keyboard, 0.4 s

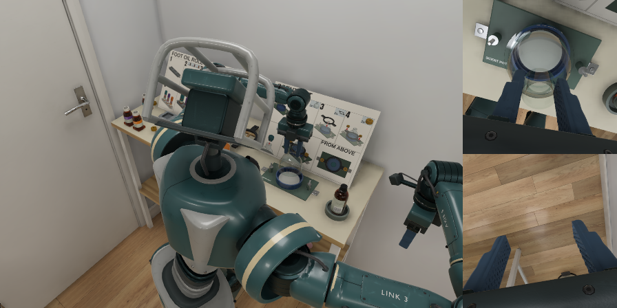R 452 684 486, 0 100 0, 64 1 76, 70. L 207 713 862, 0 100 -2, 87 -2 -50, 33. Base. Camera 855, -1 64 77, 100 2 0

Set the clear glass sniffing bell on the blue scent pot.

L> f15 s3 x9
